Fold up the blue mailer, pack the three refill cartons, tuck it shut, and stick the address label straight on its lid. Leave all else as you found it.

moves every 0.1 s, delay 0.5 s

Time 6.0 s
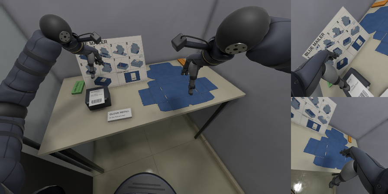C547 R540563335500600500506500600096t515488623i521606624m504606625r487607622l472604602e615534290 L439570369500600500494500400096t515512623i521394624m504394625r487393622l472396602e388568302

hold
R500498500 L500498500
R500495500e500495500 L500494500e500495500
R500490500e500489500 L500489500e500489500
R500484499e500484500 L500484499e500484499
R500480499e500480500 L500480499e500480500
R500476500e500478500 L500476500e501477501
R500473500e499476500 L500474500e501476502
R500476500e499478500 L501477500e501478501
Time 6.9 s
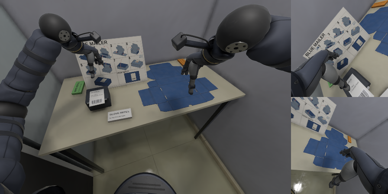C547 R540562335500600500506500600096t515488623i521606624m504606625r487607622l472604602e615535290 L439570369500600500494500400096t515512623i521394624m504394625r487393622l472396602e388569302

R500480500e500480500 L500479500e500480500
R500480500e500480500 L500480500e500480500
R500481500e500481500 L500481500e500481500
R500482500e500482500 L500482500e500481500
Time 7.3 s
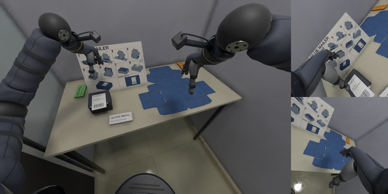C547 R540561335500600500506500600096t515488623i521606624m504606625r487607622l472604602e615535291 L439569369500600500494500400096t515512623i521394624m504394625r487393622l472396602e388569302

R500482500e500482500 L500482500e500482500
R500482500e500482500 L500482500e500482500
R500482500e500482500 L500482500e500482500
R500482499e500482500 L500481500e500482500
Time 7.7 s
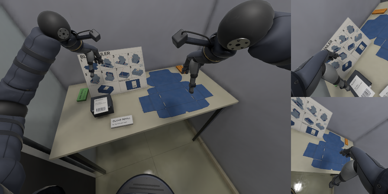C547 R540561335500600500506500600096t515488623i521606624m504606625r487607622l472604602e614534291 L439568369500600500494500400096t515512623i521394624m504394625r487393622l472396602e388568303

R500482499e500482500 L500482499e500482499
R500481500e500480500 L500481499e500481499
R500478500e500478500 L500479500e500479500
R500478500e500478500 L500478500e500478500
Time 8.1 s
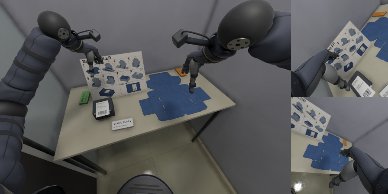C547 R540561335500600500506500600096t515488623i521606624m504606625r487607622l472604602e614534291 L439568369500600500494500400096t515512623i521394624m504394625r487393622l472396602e388568303

R500479500e500479500 L500478500e500478500
R500479500e500479500 L500479500e500479500
R500479500e500479500 L500479500e500479500
R500480500e500480500 L500480500e499479499
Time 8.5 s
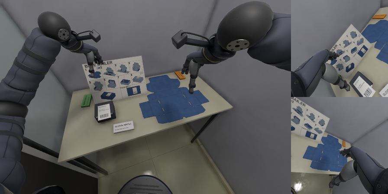C547 R540561335500600500506500600096t515488623i521606624m504606625r487607622l472604602e614535291 L439569369500600500494500400096t515512623i521394624m504394625r487393622l472396602e388569302

R500483499e501481500 L500483500e499481499
R500488499e501485499 L500488500e499485498
R500494500e501491500 L500493499e499492499
L500498499
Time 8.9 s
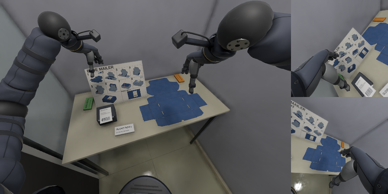C547 R540561335500600500506500600096t515488623i521606624m504606625r487607622l472604602e614535291 L439568369500600500494500400096t515512623i521394624m504394625r487393622l472396602e388569303

hold
hold
hold
hold
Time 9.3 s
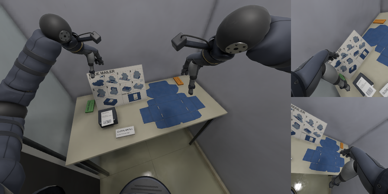C547 R540562334500600500506500600096t515488623i521606624m504606625r487607622l472604602e615534291 L439570369500600500494500400096t515512623i521394624m504394625r487393622l472396602e388569302

L500499500
R500500500
R498502501500498500500
R497506501500497500500e498509504
R495508501500496500500e499515506
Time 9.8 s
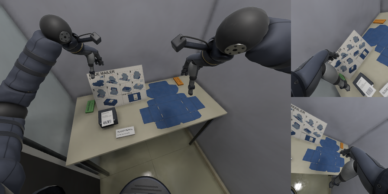C547 R540563335500600500506500600096t515488623i521606624m504606625r487607622l472604602e615534290 L439570369500600500494500400096t515512623i521394624m504394625r487393622l472396602e388569302

R494510502500495501500e498517506
R493512503500494501500e500519505
R492515503501493501500e497522506
R491517502501492501500e496525506
R490518502501492502500e497529505
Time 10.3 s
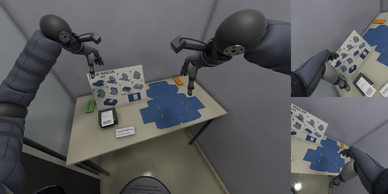C547 R539564335500600500503500600096t515488623i521606624m504606625r487607622l472604602e615536291 L439570369500600500494500400096t515512623i521394624m504394625r487393622l472396602e388568302

R490519502501492503500e497533503
R491520502501492503500e495536502
R492521502501493503500e497538499
R492522501502493503500e497539496
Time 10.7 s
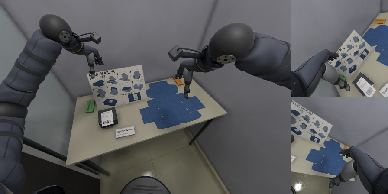C547 R536569336499600500494500600096t515488623i521606624m504606625r487607622l472604602e614544294 L439570369500600500494500400096t515512623i521394624m504394625r487393622l472396602e388568302

R493524500502493503500e494541494
R496524500502494503500e495543490
R498524500502496503500e496543486
R500524500503497503500e496542482
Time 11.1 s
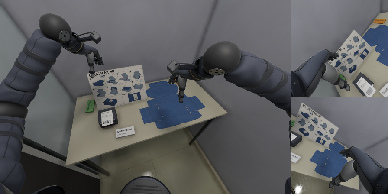C547 R531577337496600501482498598096t515488623i521606624m504606625r487607622l472604602e612558295 L439570369500600500494500400096t515512623i521394624m504394625r487393622l472396602e388568302

R503525499503498503500e495541478
R506525498502499502500e494540476
R508525497502500501500e494537474
R510525497502501500500e494534471
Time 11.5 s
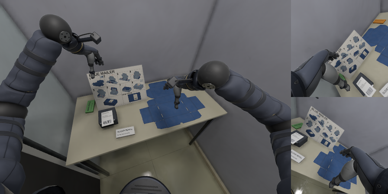C547 R528588338491600503472494596096t515488623i521606624m504606625r487607622l472604602e610576293 L439570369500600500494500400096t515512623i521394624m504394625r487393622l472396602e388568302

R512525496502502500500e494531469
R514525495502503499500e495528468
R516525494501503498500e495525468
R517523493500503497500e494521469
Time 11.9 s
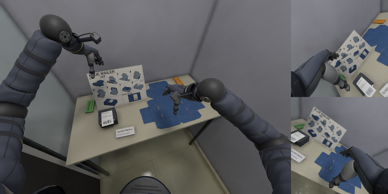C547 R529599337486599506469490595096t515488623i521606624m504606625r487607622l472604602e608594284 L439570369500600500494500400096t515512623i521394624m504394625r487393622l472396602e388568302

R517522492500504497500e495517470
R516520491500504497500e496514472
R515518491500503497500e496512474
R514516492500502496500e496509477
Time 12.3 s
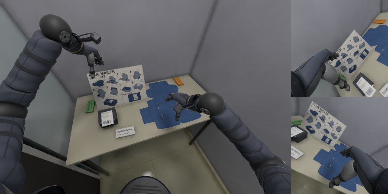C547 R535610336487599510472487595096t515488623i521606624m504606625r487607622l472604602e605608270 L439570369500600500494500400096t515512623i521394624m504394625r487393622l472396602e388568302

R513513493500502496500e497507481
R511511494499502497500e498505485
R508508495499502498500e498503489
R505505497e499502493
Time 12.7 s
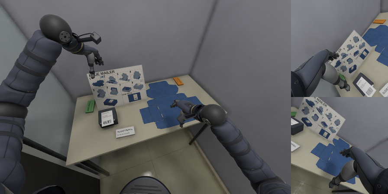C547 R542620332491599511477488596096t515488623i521606624m504606625r487607622l472604602e603616257 L439570369500600500494500400096t515512623i521394624m504394625r487393622l472396602e388568302

hold
R501501500
R500500500
hold
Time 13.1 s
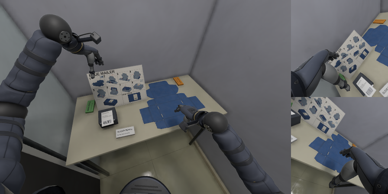C547 R548626329496599510479489597096t515488623i521606624m504606625r487607622l472604602e602619248 L439570369500600500494500400096t515512623i521394624m504394625r487393622l472396602e388568302

hold
B500500498
B500500491
B500500481
B500500470
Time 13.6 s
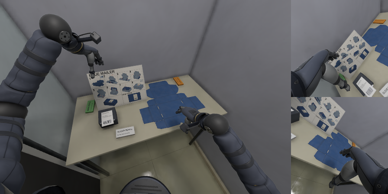C547 R549627328497599510480490597096t515488623i521606624m504606625r487607622l472604602e602620246 L439570369500600500494500400096t515512623i521394624m504394625r487393622l472396602e388568302

R502500500 L502500500 B500500460
B500500451
R502500499 L502500500 B500500444
R501500499 B500500437
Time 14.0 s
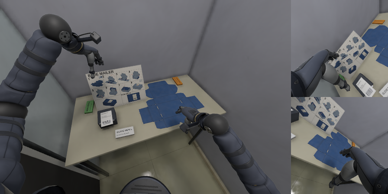C547 R549627328497599510480490597096t515488623i521606624m504606625r487607622l472604602e602620247 L439570369500600500494500400096t515512623i521394624m504394625r487393622l472396602e388568301

L501499500 B500500431
B500500426
R501500500500501500500 B500500423
L501500500 B500500421
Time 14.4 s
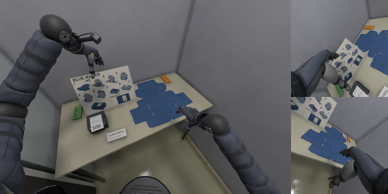C547 R550627328497599510480490597096t515488623i521606624m504606625r487607622l472604602e601620248 L440570369500600500494500400096t515512623i521394624m504394625r487393622l472396602e386568300

R500500499 B500500421
B500500422
B500500425
B500500429
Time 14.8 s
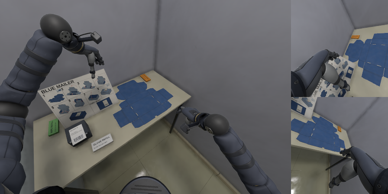C547 R550627328497599510480490597096t515488623i521606624m504606625r487607622l472604602e601620249 L440570369500600500494500400096t515512623i521394624m504394625r487393622l472396602e386568299

B500500434
B500500440
L499500499 B500500448
R499500500 B500500457
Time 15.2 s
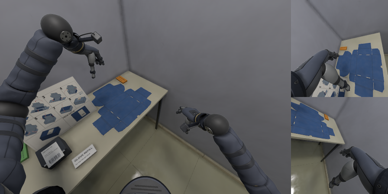C547 R550627328497599510481490598096t515488623i521606624m504606625r487607622l472604602e601620249 L440570369500600500494500400096t515512623i521394624m504394625r487393622l472396602e386568299

B500500466
L498500499 B500500476
R499499500 B500500487
R498499500500499500500 L498500499 B502500496
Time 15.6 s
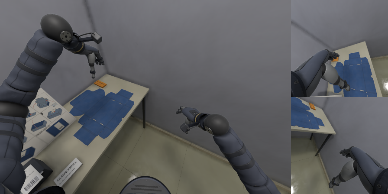C547 R550627328497599510481490598096t515488623i521606624m504606625r487607622l472604602e601620248 L440570369500600500494500400096t515512623i521394624m504394625r487393622l472396602e387568300

B510500500
L499500501 B522500501
B535500501
B546500500
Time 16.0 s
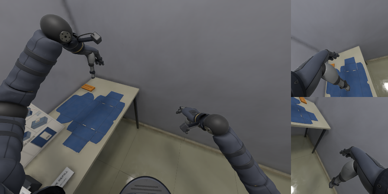C547 R550627328497599510481490598096t515488623i521606624m504606625r487607622l472604602e601620246 L440570369500600500494500400096t515512623i521394624m504394625r487393622l472396602e388568302

B554500500
B560500500
B562500501
R500500500 B562500501
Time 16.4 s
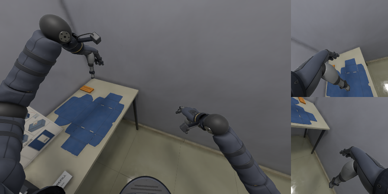C547 R549626329497599511480489597096t515488623i521606624m504606625r487607622l472604602e602620246 L439569369500600500494500400096t515512623i521394624m504394625r487393622l472396602e388569302

B558500500
B552500500
B543500500
B533500500
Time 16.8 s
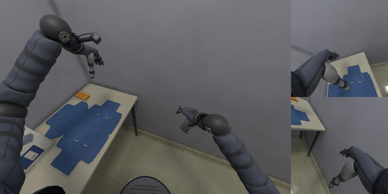C547 R549627328497599510480490597096t515488623i521606624m504606625r487607622l472604602e601620243 L439570369500600500494500400096t515512623i521394624m504394625r487393622l472396602e388568299

B520500500
B508500501
B501500506
B501500514
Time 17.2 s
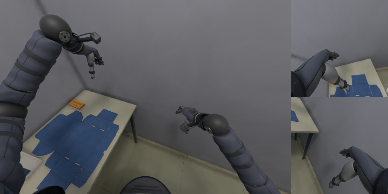C547 R549627328497599510480490597096t515488623i521606624m504606625r487607622l472604602e601620242 L439570369500600499494499400096t515512623i521394624m504394625r487393622l472396602e388568299

B502500524
B504500534
R499501503 L498502502 B505500543
B506500550
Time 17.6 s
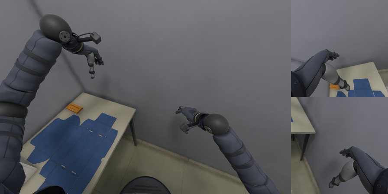C547 R549627328497599510480490597096t515488623i521606624m504606625r487607622l472604602e602620245 L439570369500600499494499400096t515512623i521394624m504394625r487393622l472396602e388568301

B507500557
R499499499 B508500564
L499499500 B508501570
B508501574
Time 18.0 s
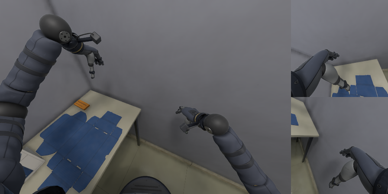C547 R549627328497599510480490597096t515488623i521606624m504606625r487607622l472604602e602620244 L439570369500600500494500400096t515512623i521394624m504394625r487393622l472396602e389568303

B509501576
L499500499 B509501578
B509501580
L500500499 B509501580
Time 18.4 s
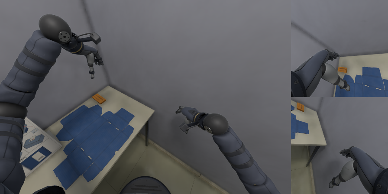C547 R549627329497599510480490597096t515488623i521606624m504606625r487607622l472604602e602620243 L439570369500600500494500400096t515512623i521394624m504394625r487393622l472396602e390568305

B510501579
B509501577
B508501573
B508501568
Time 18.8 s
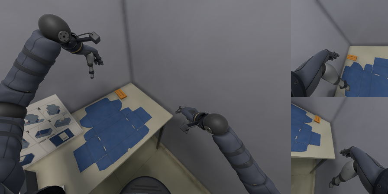C547 R549627329497599510480490597096t515488623i521606624m504606625r487607622l472604602e602620243 L439570369500600500494500400096t515512623i521394624m504394625r487393622l472396602e390568305

L501499499 B508501562
B507501555
B505500548
B504500541
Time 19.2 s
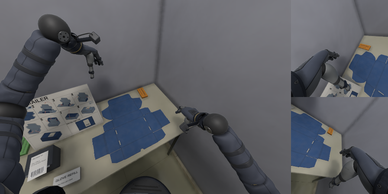C547 R549627329497599510480490597096t515488623i521606624m504606625r487607622l472604602e602620243 L439570368500600500494500400096t515512623i521394624m504394625r487393622l472396602e390568304

L501499499 B504500532
B503500523
R501500500 L502500501 B501500513
R502500499
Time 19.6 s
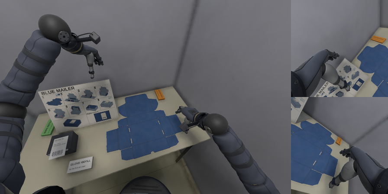C547 R549627329497599510480490597096t515488623i521606624m504606625r487607622l472604602e602620244 L439570368500600500494500400096t515512623i521394624m504394625r487393622l472396602e389568303

hold
hold
hold
hold
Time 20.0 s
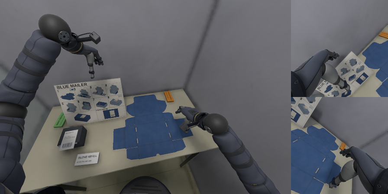C547 R549627329497599510480490597096t515488623i521606624m504606625r487607622l472604602e602620246 L439570369500600500494500400096t515512623i521394624m504394625r487393622l472396602e388568302

L501501500
L509510499499505502500
L526530497498516504500
L548555492496529507500
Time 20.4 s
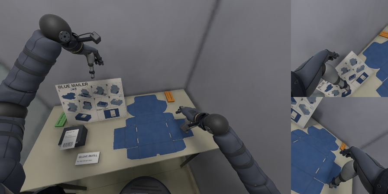C547 R549627328497599510480490597096t515488623i521606624m504606625r487607622l472604602e602620246 L439570369500600500494500400096t515512623i521394624m504394625r487393622l472396602e388568302

L566576481495540508500e515530502
L579589464495547505500e518536499
L585591445496551501500e520542495
L583583430497551496500e521543491
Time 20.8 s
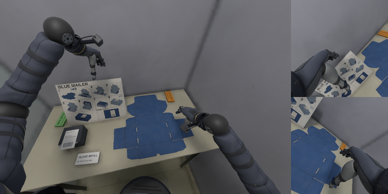C547 R549627328497599510480490597096t515488623i521606624m504606625r487607622l472604602e602620246 L442573369498600499488499401096t515512623i521394624m504394625r487393622l472396602e389569302

L573567424498546492500e519539488
L558549429499536490500e516532487
L539531446499524491500e511522489
L520514470499513494500
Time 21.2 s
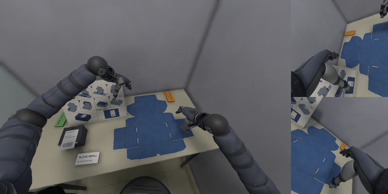C547 R549627328497599510480490597096t515488623i521606624m504606625r487607622l472604602e602620246 L472607356487599497433489427096t515512623i521394624m504394625r487393622l472396602e395582303

L506504490
hold
hold
hold
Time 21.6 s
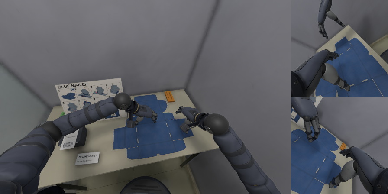C547 R549627328497599510480490597096t515488623i521606624m504606625r487607622l472604602e602620246 L501634326496600500402496480096t515512623i521394624m504394625r488393622l472396602e404598299

L500500500
Li499500500m500513500r500505501
Li497500500m500539491r500528499l501515506
Li495500500m501557468r501560478l505546502
